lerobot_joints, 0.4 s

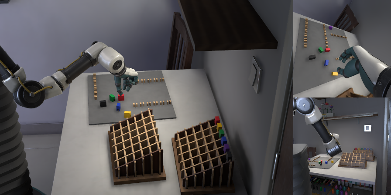R joints 15 27 95 43 -74 -19, 509 -332 124, 0 6 -100, 92 39 2, 25, tips 15 27 124, 24 67 126, 6 66 125, -10 40 66, -21 39 59. Torso joints 442. Base. Camera -372 -1644 1067, 51 68 -53, 79 -61 -1
{"j1.pos": 15.0, "j2.pos": 27.2, "j3.pos": 94.8, "j4.pos": 43.2, "j5.pos": -73.9, "j6.pos": -19.2, "grip.pos": 26, "thumb_x.pos": 14.8, "thumb_y.pos": 27.0, "thumb_z.pos": 124.0, "index_x.pos": 23.9, "index_y.pos": 67.0, "index_z.pos": 125.6, "middle_x.pos": 6.0, "middle_y.pos": 66.5, "middle_z.pos": 125.3, "ring_x.pos": -9.7, "ring_y.pos": 39.9, "ring_z.pos": 66.0, "little_x.pos": -21.4, "little_y.pos": 38.9, "little_z.pos": 59.4, "t1.pos": 441.8, "forward.pos": 0.0, "left.pos": 0.0, "turn_left.pos": 0.0}

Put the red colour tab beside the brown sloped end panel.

{"j1.pos": 29.9, "j2.pos": 16.8, "j3.pos": 75.3, "j4.pos": 48.4, "j5.pos": -84.2, "j6.pos": -55.4, "grip.pos": 26, "thumb_x.pos": 14.9, "thumb_y.pos": 26.9, "thumb_z.pos": 124.0, "index_x.pos": 23.9, "index_y.pos": 67.3, "index_z.pos": 125.6, "middle_x.pos": 6.0, "middle_y.pos": 66.5, "middle_z.pos": 125.3, "ring_x.pos": -9.7, "ring_y.pos": 39.8, "ring_z.pos": 66.0, "little_x.pos": -21.4, "little_y.pos": 38.9, "little_z.pos": 59.1, "t1.pos": 441.9, "forward.pos": 0.0, "left.pos": 0.1, "turn_left.pos": 0.0}
